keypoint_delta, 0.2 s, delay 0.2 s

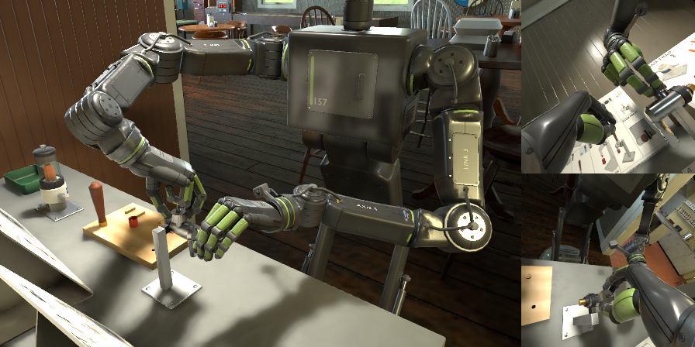R -162 376 655, 0 100 1, 96 0 29, 23, tips 15 32 124, 23 69 125, 6 70 125, -10 40 59, -21 40 53. L -102 393 561, -68 51 -53, 40 86 31, 0, tips 15 -41 124, 21 -51 125, 4 -50 125, -12 -51 122, -28 -53 109. Base. Camera 1393, -1 42 91, 100 2 0

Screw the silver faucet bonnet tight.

R502501505519500526481500469t502516495i500494499m499491497r499502498l500502498 L499500501501500500501500500t501497499i500503499m500500500r500500500l500500500 B500500500
